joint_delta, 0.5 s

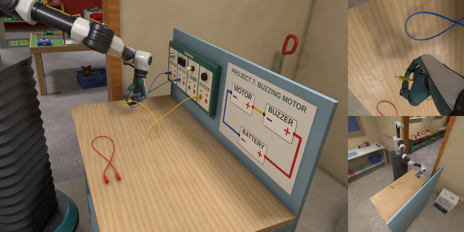R joints -24 73 86 81 -84 21, 168 -553 897, -76 37 -54, 48 -25 -84, 1, tips 18 34 106, 19 56 107, 7 45 64, -10 42 56, -22 42 51. Torso joints 445. Base. Camera -1025 -903 1464, 89 9 -45, 13 -99 5

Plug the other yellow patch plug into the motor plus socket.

R552464537331463964499t501507497i501493496m500500499r500500500l501499500 B500500500
